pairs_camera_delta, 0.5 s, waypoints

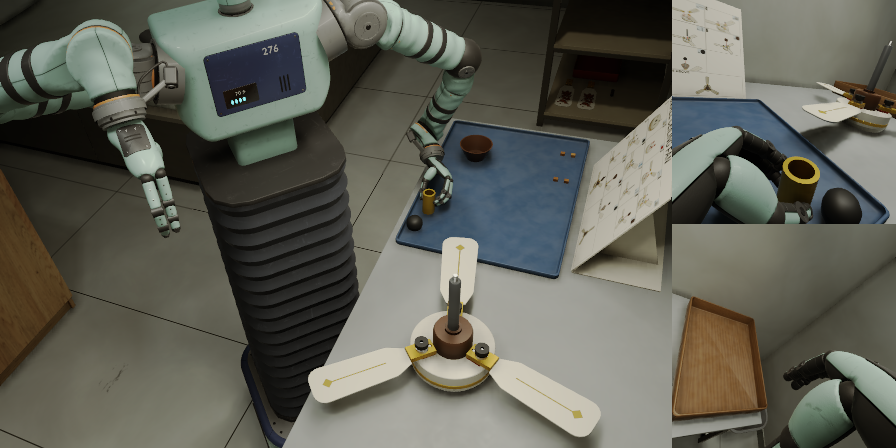R -228 -26 844, 10 74 67, 38 60 -71, 81, tips 13 -10 103, 18 89 104, 3 90 105. L 244 -65 1645, -44 89 -12, -81 -33 48, 25, tips 13 -20 104, 18 -58 105, 3 -57 105. Base. Camera 1938, -10 -73 -67

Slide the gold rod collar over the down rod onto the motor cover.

R: position x=+0 y=+0 z=+0 | L: position x=+0 y=-37 z=-52 rotation rx=+0.1 ry=+0.5 rz=+0.5 grip=-14 thumb thumb_x=+2 thumb_y=-19 thumb_z=-6 index index_x=-1 index_y=+14 index_z=-4 middle middle_x=+0 middle_y=+7 middle_z=-2 | base forward=+0 left=+0 turn_left=+0.0
